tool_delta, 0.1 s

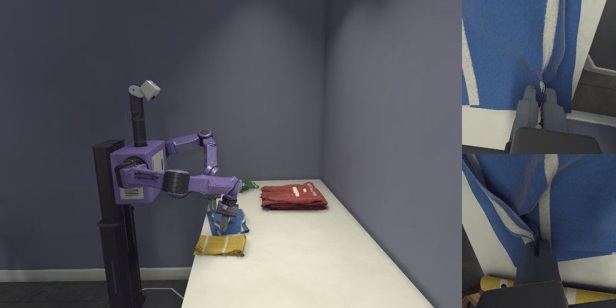R -60 630 1309, -26 97 1, 97 26 -2, 3. L -119 638 1549, 1 100 0, -100 1 2, 9. Base. Camera 1456, -1 21 98, 100 3 0

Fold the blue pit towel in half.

R500499500500500500497 L500505503499500500496 B500500500
